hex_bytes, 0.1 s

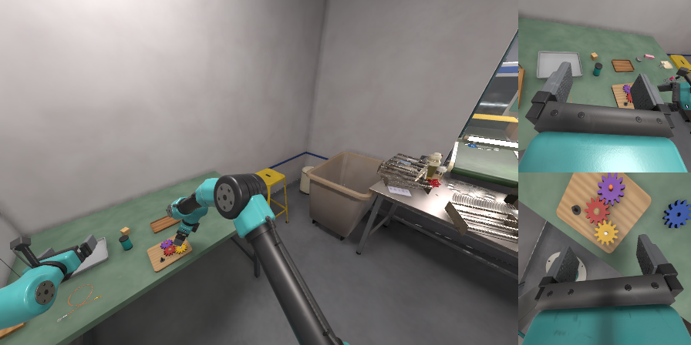R -365 647 590, -50 87 2, 4 0 100, 94. L -598 472 373, -39 21 90, 90 -10 42, 94. Camera 769, 0 47 88, 100 0 0

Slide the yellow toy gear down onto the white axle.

7F280279B80080080000D8008007FF800800800000
